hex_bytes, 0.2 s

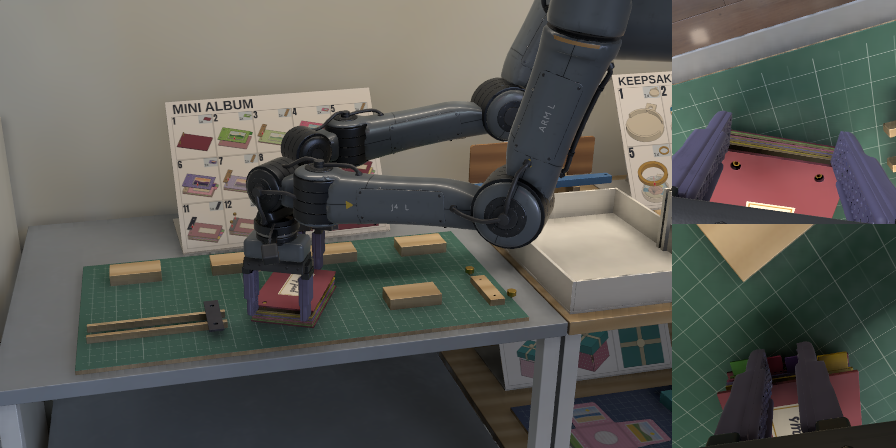R -52 657 1450, 0 100 1, 97 0 -23, 22. L -95 657 1273, 0 100 -1, -97 0 23, 76. Base. Camera 702, 0 37 93, 100 1 0

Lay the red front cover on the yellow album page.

8007F7828800800800C4B7FF800827800800800316800800800
